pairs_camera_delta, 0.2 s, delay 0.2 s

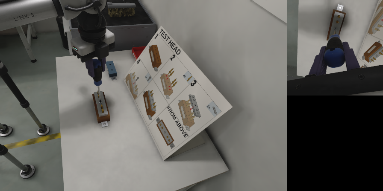R -149 -81 558, -13 63 76, 68 -51 53, 31. Camera 617, 13 -63 -77

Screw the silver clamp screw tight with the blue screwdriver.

position x=+2 y=+3 z=+4 rotation rx=-6.9 ry=+35.2 rz=+42.2 grip=-9
